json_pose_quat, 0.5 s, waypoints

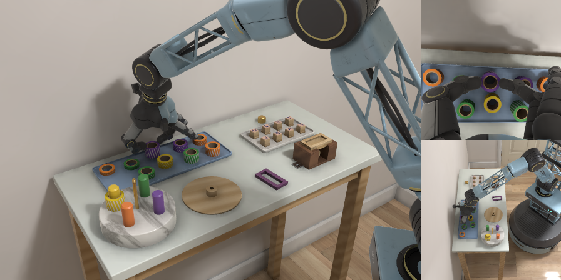R 760 -266 40, 21 -26 -94, -70 -72 4, 33, tips 0 -30 158, 30 119 162, 0 26 160, -30 121 161. Camera 368 702 676, 19 -83 -52, -98 -22 -1
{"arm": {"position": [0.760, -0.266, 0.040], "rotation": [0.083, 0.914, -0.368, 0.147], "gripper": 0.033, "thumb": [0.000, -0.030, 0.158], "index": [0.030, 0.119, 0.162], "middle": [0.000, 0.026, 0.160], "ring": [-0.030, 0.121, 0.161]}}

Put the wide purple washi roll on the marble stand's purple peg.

{"arm": {"position": [0.728, -0.191, 0.094], "rotation": [0.071, 0.939, -0.302, 0.151], "gripper": 0.018, "thumb": [0.000, -0.024, 0.156], "index": [0.030, 0.105, 0.171], "middle": [0.000, 0.020, 0.158], "ring": [-0.030, 0.108, 0.170]}}
